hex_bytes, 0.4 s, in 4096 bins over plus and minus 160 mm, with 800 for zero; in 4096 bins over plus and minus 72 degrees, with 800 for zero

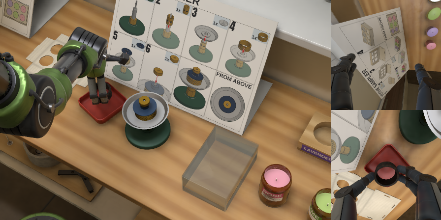R -215 1095 890, 0 100 -2, 7 -2 -100, 46, tips 0 -31 145, 12 31 146, -12 32 146. L -545 874 1200, 8 89 44, -79 33 -51, 126, tips 0 75 145, 12 -74 147, -12 -74 147. Base. Camera 1154, -4 80 60, 100 4 0

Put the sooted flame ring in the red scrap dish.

8097F29147FC7F77E9C07800800800800800800800800800800800800800800800000800800800800800800800800800800800800
